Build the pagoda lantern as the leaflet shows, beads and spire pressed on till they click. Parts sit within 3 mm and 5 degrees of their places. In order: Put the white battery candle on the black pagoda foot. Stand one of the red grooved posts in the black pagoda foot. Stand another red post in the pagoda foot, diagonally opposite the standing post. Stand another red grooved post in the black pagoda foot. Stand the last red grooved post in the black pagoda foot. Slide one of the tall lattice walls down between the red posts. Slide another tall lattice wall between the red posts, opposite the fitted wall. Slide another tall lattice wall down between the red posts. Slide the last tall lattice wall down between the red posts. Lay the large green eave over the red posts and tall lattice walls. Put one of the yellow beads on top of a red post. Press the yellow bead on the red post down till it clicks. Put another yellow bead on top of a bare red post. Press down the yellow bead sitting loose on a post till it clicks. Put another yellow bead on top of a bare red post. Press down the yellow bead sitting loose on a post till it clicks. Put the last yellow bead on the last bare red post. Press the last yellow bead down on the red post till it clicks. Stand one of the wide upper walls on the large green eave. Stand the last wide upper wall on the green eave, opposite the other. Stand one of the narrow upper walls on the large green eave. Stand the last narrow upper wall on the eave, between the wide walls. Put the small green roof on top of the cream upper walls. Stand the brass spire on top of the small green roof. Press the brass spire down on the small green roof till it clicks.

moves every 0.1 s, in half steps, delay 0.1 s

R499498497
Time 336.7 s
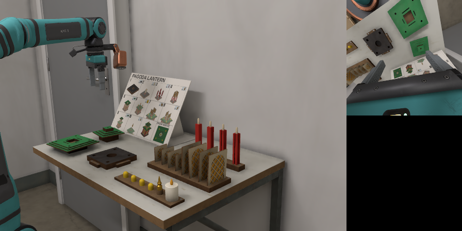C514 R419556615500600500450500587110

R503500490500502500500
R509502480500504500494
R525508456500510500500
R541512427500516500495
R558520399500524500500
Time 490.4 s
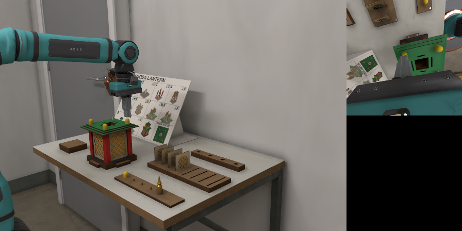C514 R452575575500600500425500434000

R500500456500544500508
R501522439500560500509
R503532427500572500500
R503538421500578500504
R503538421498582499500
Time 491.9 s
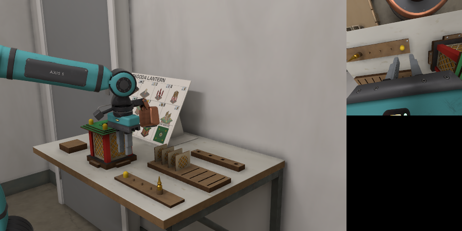C514 R455601533499600500430499572028

R498546493
R499522497
hold
hold
hold
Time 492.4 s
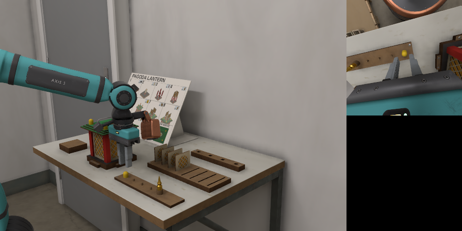C514 R455608532500600500432500574028

R498506499
R498518499
R496536499
R496548499
R496544499
R498534499
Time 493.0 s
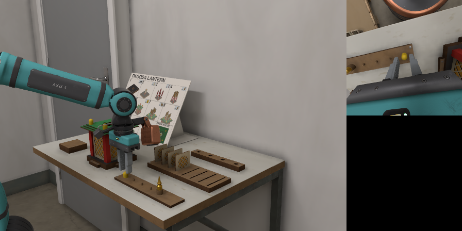C514 R454615532499600500432500574028

R498518499
hold
hold
hold
R498498499501500498473
hold
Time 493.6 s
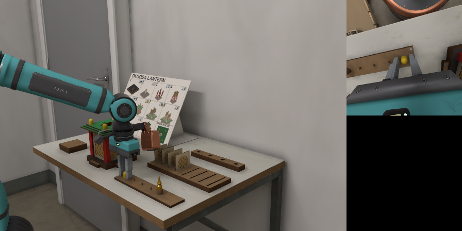C514 R454618532500600500432500574028

hold
hold
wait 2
R498484499
R500468500
R500440500
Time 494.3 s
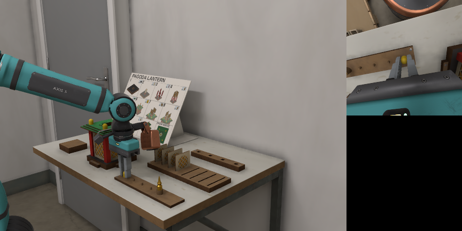C514 R454616532500600500432500574016

R499416504
R492390518
R486374536
R480376563
R472388587
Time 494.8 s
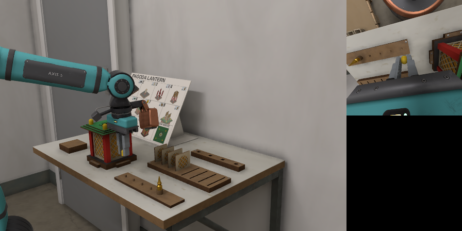C514 R453596536501600500432501574016

R466412611
R459432626
R457448633
R455456639
R457460639
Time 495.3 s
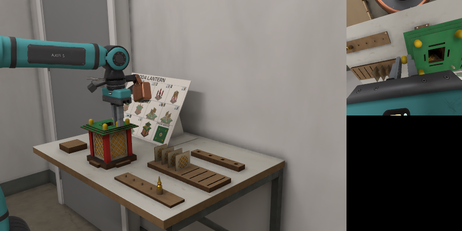C514 R445579563501600499432501574016

R457462639
R458466629
R462476616
R471498589
R480522563
